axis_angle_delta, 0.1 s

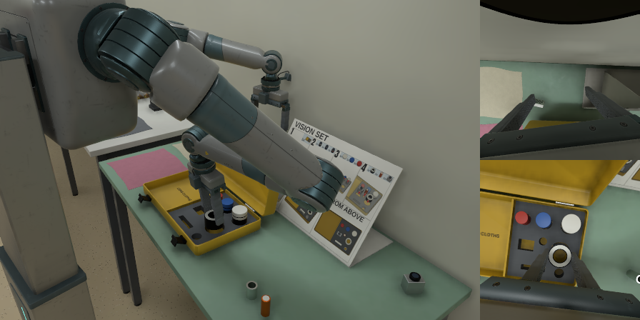R 331 -107 74, 14 -3 -99, -18 -98 1, 55. L 722 29 176, 0 0 -100, 0 -100 0, 128. Base. Camera -258 -808 743, 62 63 -47, 71 -70 1

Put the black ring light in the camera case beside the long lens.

right position: 0.0 0.0 -0.4; rotation: 0.97 0.21 -0.15 0.4; gripper: 4.5
left position: 0.0 0.0 0.0
base: 0.0 0.0 0.0
